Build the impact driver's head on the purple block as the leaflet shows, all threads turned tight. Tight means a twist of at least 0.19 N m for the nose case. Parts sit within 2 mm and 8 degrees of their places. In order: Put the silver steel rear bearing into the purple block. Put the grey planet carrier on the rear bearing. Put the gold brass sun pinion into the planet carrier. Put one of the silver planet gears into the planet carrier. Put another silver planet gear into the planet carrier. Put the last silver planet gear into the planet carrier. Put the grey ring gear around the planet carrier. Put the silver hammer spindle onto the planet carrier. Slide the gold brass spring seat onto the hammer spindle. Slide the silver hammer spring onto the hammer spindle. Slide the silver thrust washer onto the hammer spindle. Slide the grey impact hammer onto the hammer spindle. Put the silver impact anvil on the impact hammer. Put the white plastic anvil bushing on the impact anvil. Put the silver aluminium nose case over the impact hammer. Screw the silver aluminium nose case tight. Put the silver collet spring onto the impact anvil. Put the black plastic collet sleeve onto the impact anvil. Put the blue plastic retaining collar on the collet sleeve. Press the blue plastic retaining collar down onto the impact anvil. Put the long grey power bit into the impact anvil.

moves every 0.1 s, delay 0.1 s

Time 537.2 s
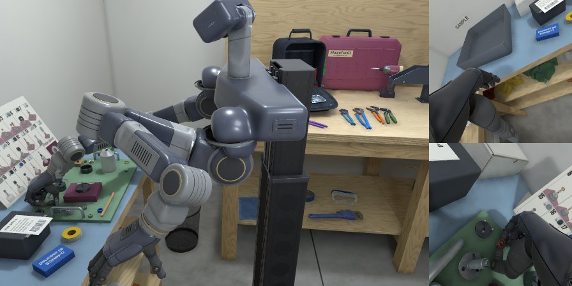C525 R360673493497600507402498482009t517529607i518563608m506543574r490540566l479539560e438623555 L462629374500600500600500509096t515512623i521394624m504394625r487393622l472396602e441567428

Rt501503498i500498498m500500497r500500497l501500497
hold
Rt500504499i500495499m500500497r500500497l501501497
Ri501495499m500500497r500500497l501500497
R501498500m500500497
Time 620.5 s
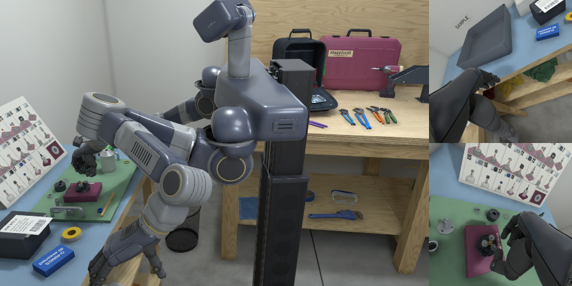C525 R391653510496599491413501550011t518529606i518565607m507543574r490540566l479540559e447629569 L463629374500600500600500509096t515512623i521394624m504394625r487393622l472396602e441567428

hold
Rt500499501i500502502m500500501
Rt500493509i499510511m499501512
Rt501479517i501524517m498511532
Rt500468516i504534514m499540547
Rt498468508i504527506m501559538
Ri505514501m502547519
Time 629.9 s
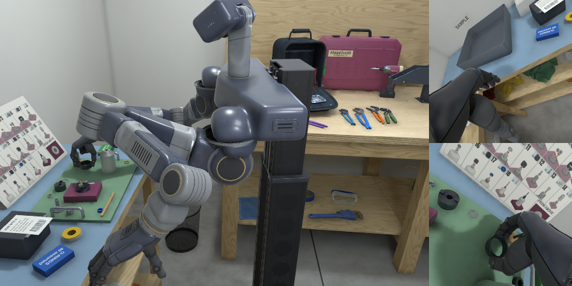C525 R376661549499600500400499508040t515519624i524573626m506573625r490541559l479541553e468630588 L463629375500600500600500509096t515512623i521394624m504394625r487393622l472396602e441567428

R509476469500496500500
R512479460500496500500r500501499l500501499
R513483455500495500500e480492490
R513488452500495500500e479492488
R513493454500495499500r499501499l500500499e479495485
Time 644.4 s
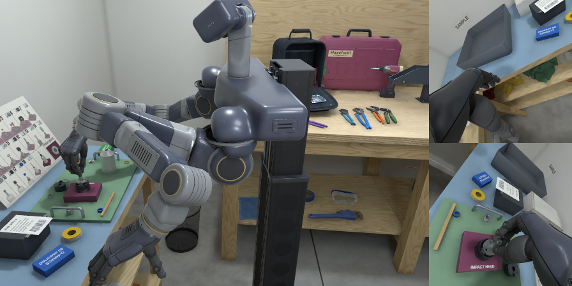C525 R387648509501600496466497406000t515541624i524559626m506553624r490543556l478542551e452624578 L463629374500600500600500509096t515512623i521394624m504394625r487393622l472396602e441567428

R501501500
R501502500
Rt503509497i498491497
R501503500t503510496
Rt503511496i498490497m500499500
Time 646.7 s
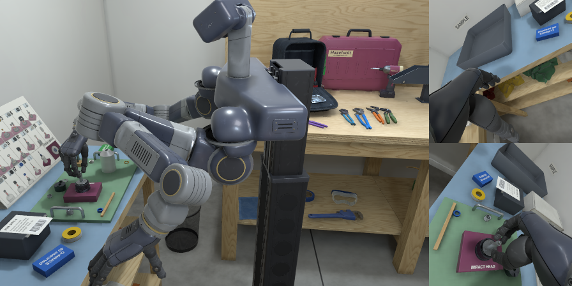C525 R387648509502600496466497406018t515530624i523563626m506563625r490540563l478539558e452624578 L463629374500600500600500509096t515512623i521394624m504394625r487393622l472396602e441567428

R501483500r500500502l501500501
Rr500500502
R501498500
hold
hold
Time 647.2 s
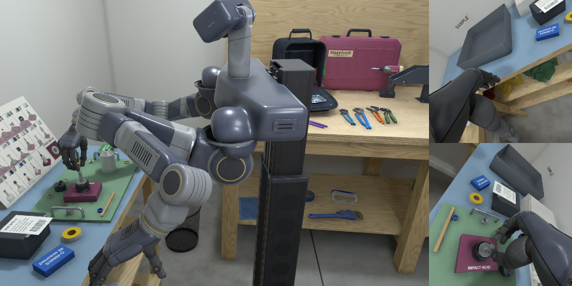C525 R387642509501600496466497406018t515530624i523563626m506563625r490540566l479539560e450620579 L463629374500600500600500509096t515512623i521394624m504394625r487393622l472396602e441567428

Rt500498500i500502500
Rt500490502i500513502m499494496
Rt500475502i497528502m499482477
Rt500465500i494536499m500480461
Rt500467497i493529496m501488458
Ri494516496m501497475
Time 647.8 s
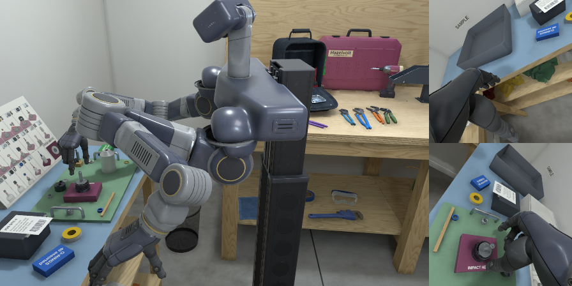C525 R387642509501600496466497406053t515502626i520596627m506543594r490540566l479539560e450620579 L463629374500600500600500509096t515512623i521394624m504394625r487393622l472396602e441567428

Rm500499490
Rm500501495
hold
hold
hold
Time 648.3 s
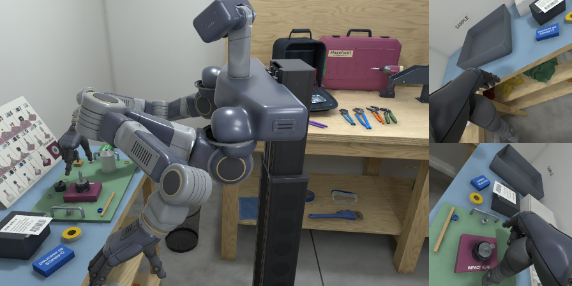C525 R387642509501600496466497406071t515488623i515604624m506544574r490540566l479539560e450620579 L463629374500600500600500509096t515512623i521394624m504394625r487393622l472396602e441567428

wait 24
R503496503500504500500t500504501i500498500
R504493507499509499500t500515501i500490501
R507493513499514499500t500516499i500488501
R509494519500519499500t500514496i500490500
R510496522500522499500t500511490i500491491
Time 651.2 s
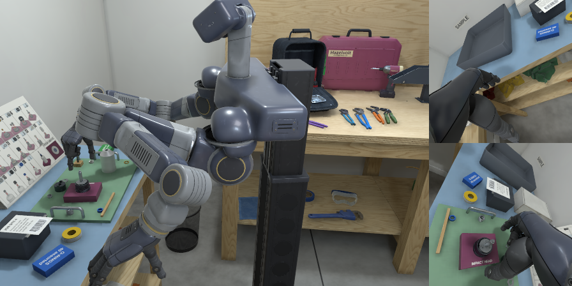C525 R389640513502600495451497413051t515502623i515592626m506544574r490540566l479539560e453620582 L463629374500600500600500509096t515512623i521394624m504394625r487393622l472396602e441567428

R510499523499524498500t501511485i500489486
R511501524499526498500t501510487i501489483e524505515
R512501525499526498500t501512491i501490489e524504514
R512502526499526499500t501510496i501490495e523504511
R512503525499527499500t500501499i500499499e522507508
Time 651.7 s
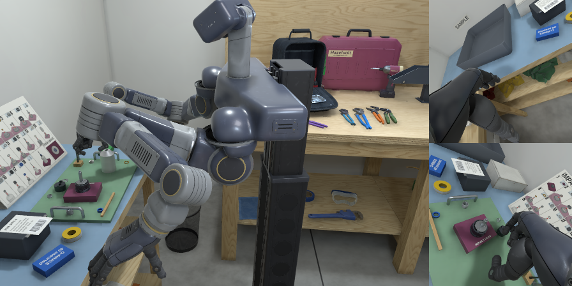C525 R395640527502600492416497446025t516520607i516575608m506544574r490540566l479539560e466624591 L463629374500600500600500509096t515512623i521394624m504394625r487393622l472396602e441567428

R512504525499527499500t500503499i500496499m500499498r500500499l500500498e520508505
R512505525499527498500t500500501i500497500m500499500r500500501l500500499e519508504
R512505525498527498500t500502500l501500500e518508502
R512506526498527499500t500502500m500500501r500500501l500500501e517508501
R512507525499527500500t500503499i500497499r500500499
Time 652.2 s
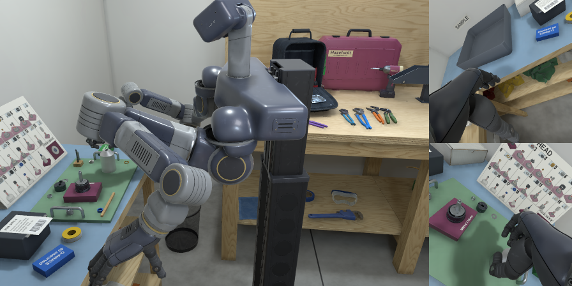C525 R400643542499599488400499495018t516523607i517570608m506543574r490540566l479539559e479628594 L463629374500600500600500509096t515512623i521394624m504394625r487393622l472396602e441567428

R512508525499527500500t500501500i500499500r500499500
R512509525498526499500t501501499i501497499r500500499
R512511524498526499500t501499500i500501500r500500501e512509497
R512513524499526500500e512510496
R512514524499526501500e511512493
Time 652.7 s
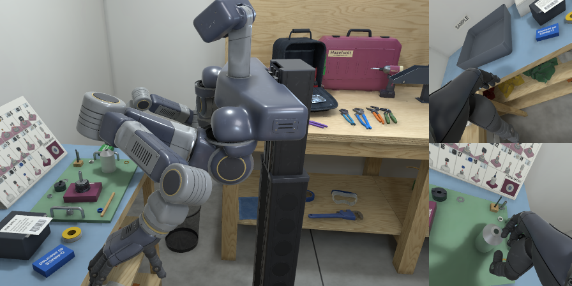C525 R406648556493599487411500545016t517525606i517568607m506543574r490540566l478539560e488635593 L463629375500600500600500509096t515512623i521394624m504394625r487393622l472396602e441567428

R511516523499525501500e511513492
R510519521499523500500e511513491
R509521517499519500500e511513490
R507522513500514500500e510513490
R504520508500509500500e509510492
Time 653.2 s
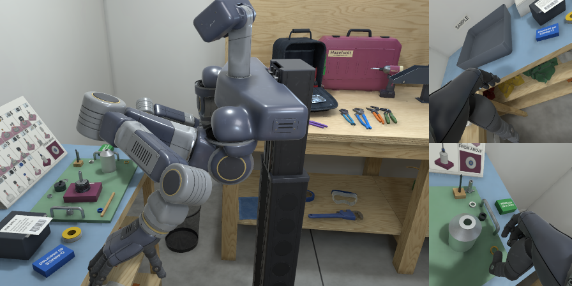C525 R411659567487598489438501578017t517525606i517569607m506543574r490540567l478539560e495642588 L463629375500600500600500509096t515512623i521394624m504394625r487393622l472396602e441567428

R502515503500504500500e507506495
R502508501
hold
hold
hold
R500504501
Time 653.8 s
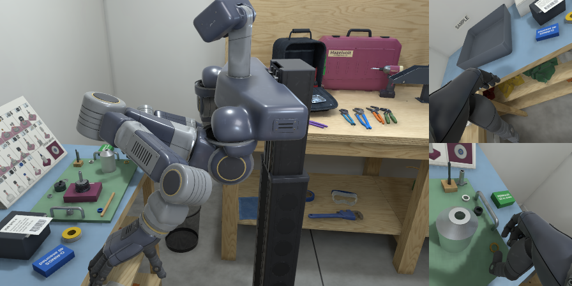C525 R412665569486598489442501582017t517525606i517569607m506543574r490540567l478539560e499645586 L463629374500600500600500509096t515512623i521394624m504394625r487393622l472396602e441567428

R499509501
R499512501
R500513501
R501512500500500501500
R501510499
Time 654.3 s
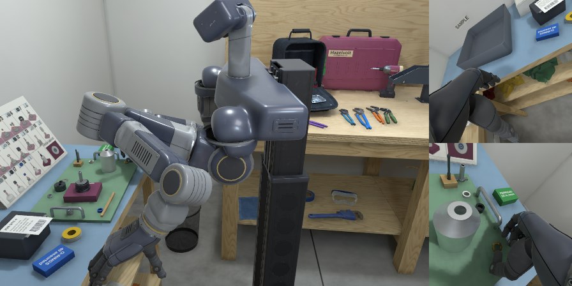C525 R411670570486599490442501582017t517525606i517569607m506543574r490540567l478539560e501647584 L463629374500600500600500509096t515512623i521394624m504394625r487393622l472396602e441567428

R501506500
R501504500
hold
hold
R501501500i500500501
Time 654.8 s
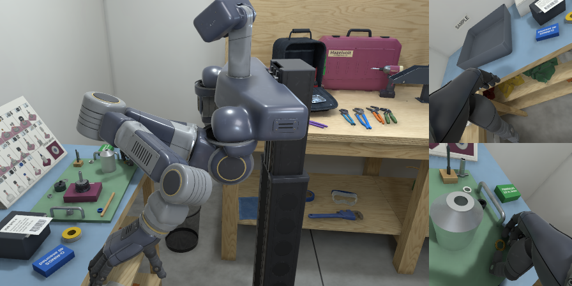C525 R411673570485598489442500582017t517524606i517569607m506543574r490540567l478539560e503649583 L463629374500600500600500509096t515512623i521394624m504394625r487393622l472396602e441567428

hold
Rt499500501
hold
hold
R501502500t500505500i500495500
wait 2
Ri501495500
hold
Rt500502501i501495501
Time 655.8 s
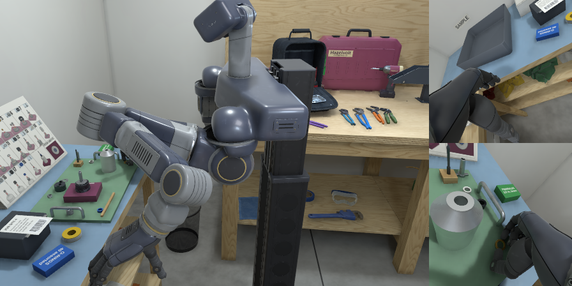C525 R411673570485598489442500582010t518529606i518564607m506543574r490540567l478539560e503649582 L463629374500600500600500509096t515512623i521394624m504394625r487393622l472396602e441567428

Rt500499500i499500500
Rt500501499i500498499m500500499r500500499l501500499
Rt500504498i500496497m500500497r500500497l501500497
Rt500505498i501495498
R501501500m500500497r500500497
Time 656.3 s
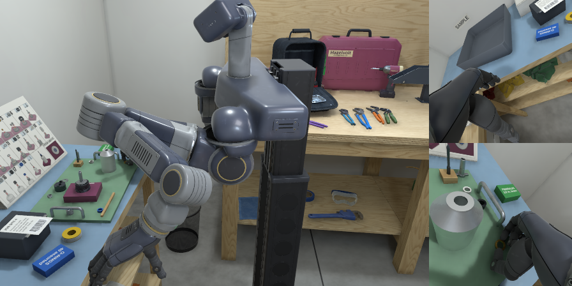C525 R411673570485598489442500582008t518529606i518562607m506543572r490540565l479539558e503649583 L463629374500600500600500509096t515512623i521394624m504394625r487393622l472396602e441567428

R501500500t500505498i501493498m500500497r500500497l501500497
R500499500m500500497r500500497
R500499500
R501499500t500504498i501494498m500500497r500500497l500500498
R501498500t500503498m500500497l500500498
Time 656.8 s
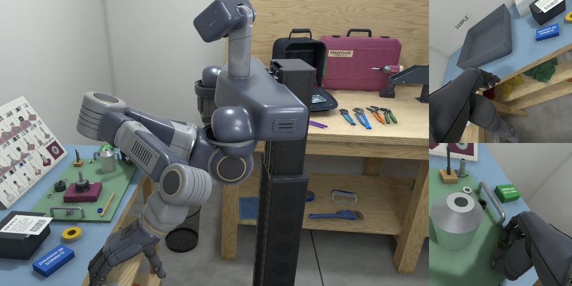C525 R411673570486598489442500582008t518530607i518562608m506543568r490540561l479539555e502649583 L463629374500600500600500509096t515512623i521394624m504394625r487393622l472396602e441567428

R501498500m500500497r500501497
R501498500m500500497l500501498
R501496500m500501498
R501493499r499501499e495495506
R501487498m500501499l500501499e492493508
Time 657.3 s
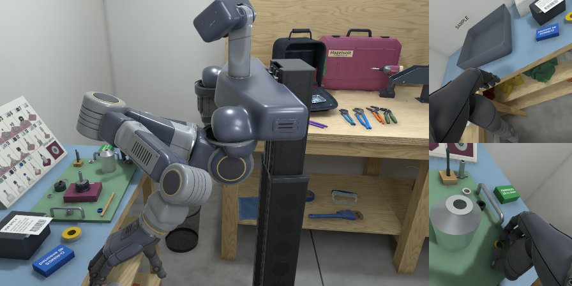C525 R411672570486598489442501582008t518530607i518562608m506544564r490541558l479540552e502648583 L463629374500600500600500509096t515512623i521394624m504394625r487393622l472396602e441567428

R500480497500499500500
R498473493499497500500m500501499r500501499
R496468487500495500500t499501498i501496498m500501500r500502499l500501500
R493467479500491500500i501497498m500500502r500501501l500500501
R489467471500488500500m500499503r500500502l500500502e466481509
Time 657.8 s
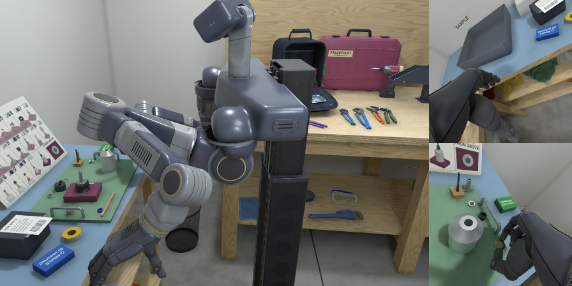C525 R409658565486598488437501578009t518530606i518562608m506545563r490542556l478541551e494644587 L463629375500600500600500509096t515512623i521394624m504394625r487393622l472396602e441567428

R487470465500486500500l501499502e462480507
R486474462500485500500e462482502
R485478461500484500500e464484497
R485481459500483500500e466485494
R484485458499483500500e468486492
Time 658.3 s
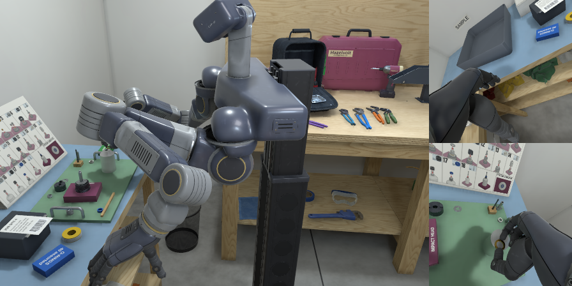C525 R402643545491599485418501557008t517530606i518562608m506544566r490542559l479541553e474634589 L462629375500600500600500509096t515512623i521394624m504394625r487393622l472396602e441567428

R484488457499483501500e469488489
R484491457500483501500e471489487
R484494457500482501500e473490485
R484498458499483501500t500502499i500496498m500500501e477493484
R486502462499485500500i500495498m501500500e481496485
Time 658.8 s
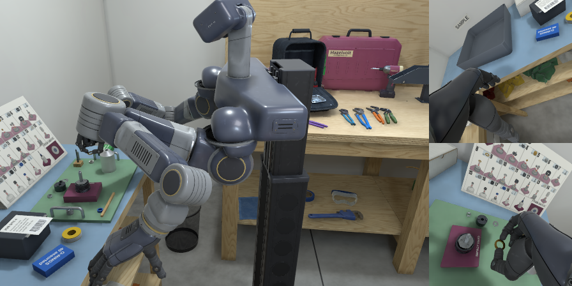C525 R393639521496598483404500527008t517530606i518562608m506544566r490542559l479541553e457627582 L463629374500600500600500509096t515512623i521394624m504394625r487393622l472396602e441567428

R489507469500487500500t500503499m500500499r500500499l500501499
R492513478500491501500t500504498i501494497m500501498r500501498
R496514487499495501500t500503498m500501498
R499512495t500502498i501495497l500500499
R501508499500499501500t500501498i501496498
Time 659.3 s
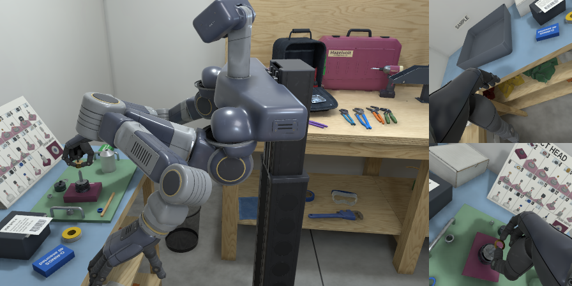C525 R388644507499598482400501509008t518530607i518562608m506545564r490543557l478541552e451627576 L463629374500600500600500509096t515512623i521394624m504394625r487393622l472396602e441567428

Rm500499501r500499501l500499501
R501500501500500500500t499501499m500499502r500499502
R501499500l501500502
R501499500
hold
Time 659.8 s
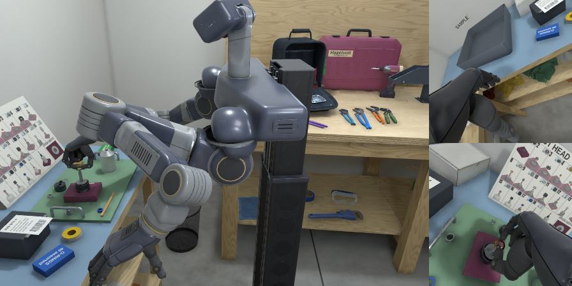C525 R388646507499598482400500508008t518530607i518562608m507544566r490542559l478541553e452629576 L463629374500600500600500509096t515512623i521394624m504394625r487393622l472396602e441567428

R501501502
R501502502499500501500
R500502502
R500502502
R501504501
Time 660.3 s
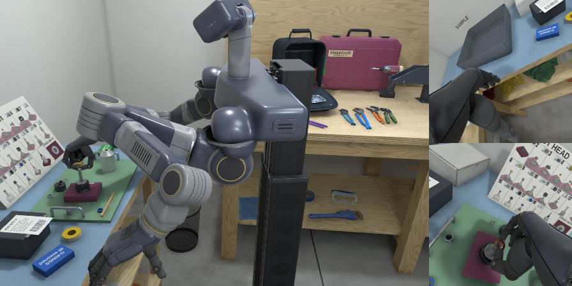C525 R387647508498598481400500508008t517530607i518562608m507544566r490542559l479541553e454630576 L463629374500600500600500509096t515512623i521394624m504394625r487393622l472396602e441567428

R501505500
R501504500
R501504500
R501506500
R501509500e503502501
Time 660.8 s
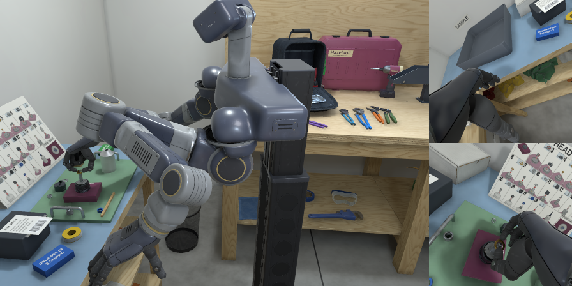C525 R387650508498598481400500508008t517530607i518562608m507544566r490542559l479541553e455631576 L463629374500600500600500509096t515512623i521394624m504394625r487393622l472396602e441567428

R501513500
R501514500
R502513500
R501511500
R501508500
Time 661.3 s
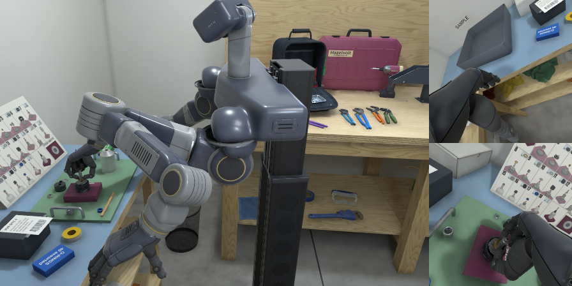C525 R388657508498598481400500508008t517530607i518562608m507544566r490542559l479541553e458634576 L463629374500600500600500509096t515512623i521394624m504394625r487393622l472396602e441567428

R501504500
R501501500
hold
hold
Rt500501499i500499499
Rt500499500i500499500
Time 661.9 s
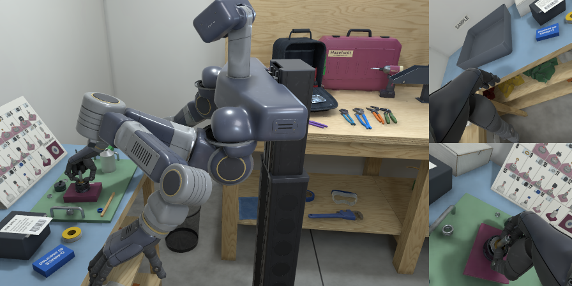C525 R387659508498598481400500508008t517530607i518562608m507544566r490542559l479541553e459636576 L463629374500600500600500509096t515512623i521394624m504394625r487393622l472396602e441567428

Rt500498500i500502500
Rt500497500i500503500
Rt499495500i499507500m500500502r500499501l500499501
Rt500497500m500499505r500498503
Rm500500506r500498503l500499502
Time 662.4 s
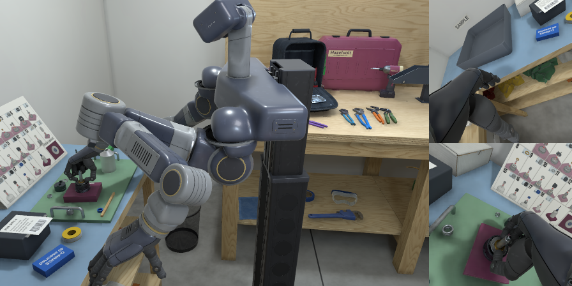C525 R387659508498598481400500508015t517526607i518566608m507544567r490541560l479540554e459636576 L463629374500600500600500509096t515512623i521394624m504394625r487393622l472396602e441567428

Rm500500505r500498503
R501497500m500500504r500500502l500500502
R501493500r500500502
R501487500r500500502l500500502
R501480500r500500502
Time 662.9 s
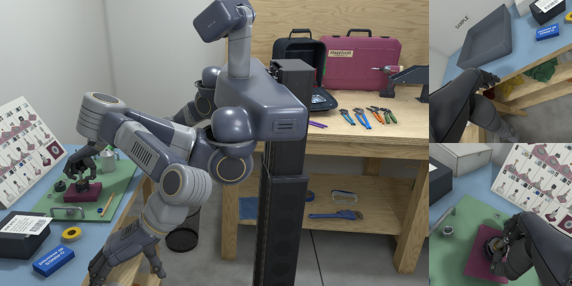C525 R387657508498598481400500508016t517525607i517569608m507543574r490540564l478540556e458635576 L463629374500600500600500509096t515512623i521394624m504394625r487393622l472396602e441567428

R501477494l500500502e486486499
R500478483500499500500r500501501e481484493
R499485471500497500500r500501501e478487485
R498497462500496500500l501499501e478493478
R498508460500496500500e482499476
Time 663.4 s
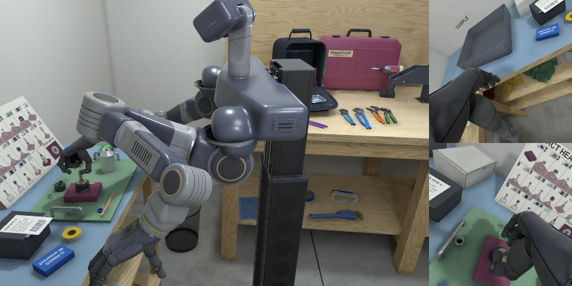C525 R387647499499598481400500505016t517525607i517569608m507543574r490540566l478540559e450628572 L463629374500600500600500509096t515512623i521394624m504394625r487393622l472396602e441567428

R499518464500496500500e489504478
R500524473499497500500e496508483
R500526483e501511490
R501523491
R501518497
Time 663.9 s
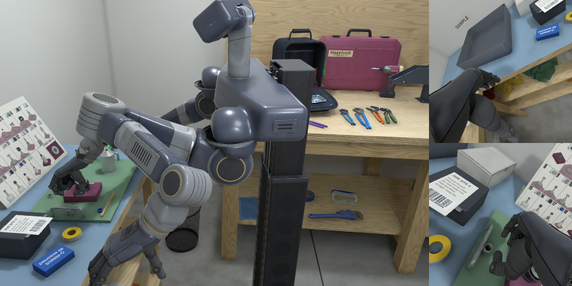C525 R386659483500598481400500500016t517525607i517569608m507543574r490540566l479539559e445631562 L463629374500600500600500509096t515512623i521394624m504394625r487393622l472396602e441567428

R501511499500499501500
R501505500
R501501501500500500500
hold
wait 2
R500503500
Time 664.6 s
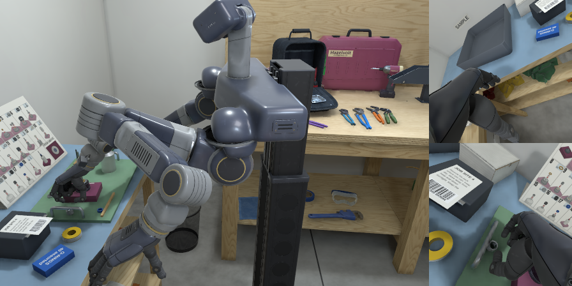C525 R386663483500598481400500500016t517525607i517569608m507543574r490540566l479539559e447634562 L463629374500600500600500509096t515512623i521394624m504394625r487393622l472396602e441567428

R500509499
R500512498
R500512497
R500510498
R500509498
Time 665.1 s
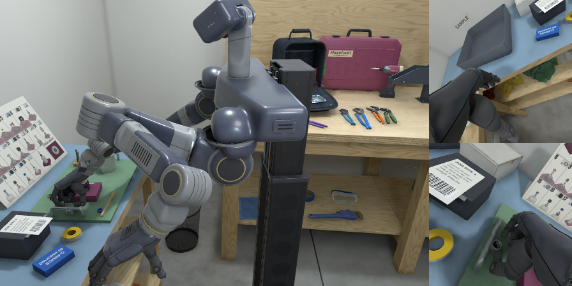C525 R386668482500598481400500500016t517525607i517569608m507543574r490540566l479539559e448636561 L463629374500600500600500509096t515512623i521394624m504394625r487393622l472396602e441567428

R500506498
R500503499
R501501500
hold
hold
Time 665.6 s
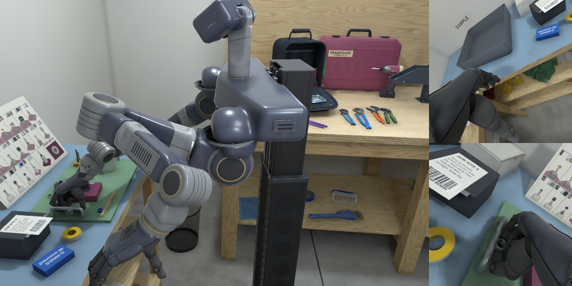C525 R386671481500598481400500500016t517525607i517569608m507543574r490540566l479539559e448637560 L463629374500600500600500509096t515512623i521394624m504394625r487393622l472396602e441567428

hold
Rt500505500i500495500
hold
Ri501495500
Rt500502500i501495500
Rt500497499i500499499
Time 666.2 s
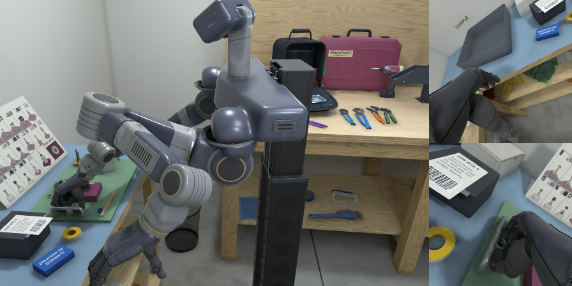C525 R386671481500598481400500500010t517529607i518564608m507543574r490540566l479539559e448637560 L463629374500600500600500509096t515512623i521394624m504394625r487393622l472396602e441567428

Rt500500499i500498499m500500499r500500499l500500499
Rt500502498i500497498m500500497r500500497l500500497
Rl501500497
Rt501503499i501496499m500500497r500500497
Ri501495499m500500497r500500497l501501498
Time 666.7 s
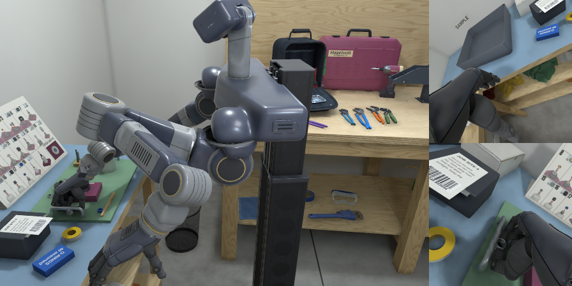C525 R386671481500598481400500500009t517529606i518563607m507543571r490540563l479539557e448637560 L463629374500600500600500509096t515512623i521394624m504394625r487393622l472396602e441567428

R501498501t500502500m500500497l500500498
R501496501m500500497r500500497l500500498e498495501
R501493502m500500497r500500497l500500498e497494502
R502490503
R502487504t500502498m500501498r499501498l500501499
